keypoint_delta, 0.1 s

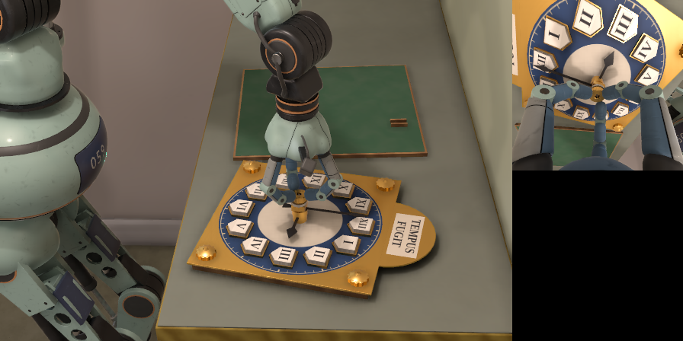R 25 718 950, -1 100 1, -92 -1 40, 18, tips 0 -17 133, 14 8 132, -13 13 132. Base. Camera 781, -3 57 82, 100 5 0

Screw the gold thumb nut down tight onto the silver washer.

R501502501487500505514500494t500501499i500497499m501497499 B500500500
